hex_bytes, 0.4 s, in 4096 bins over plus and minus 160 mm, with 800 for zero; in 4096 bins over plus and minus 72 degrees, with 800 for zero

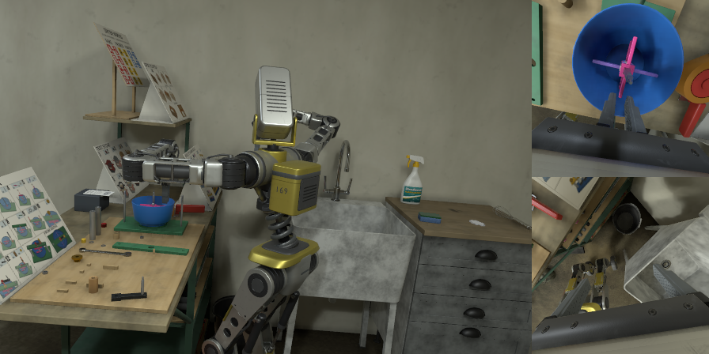R 18 282 1916, 0 100 0, 56 0 83, 110. L -357 448 1585, 0 100 0, -4 0 100, 17. Base. Camera 580, 2 20 98, 100 -9 0

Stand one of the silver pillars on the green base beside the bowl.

800800800800800800000A836925097FC801965C8D800800800
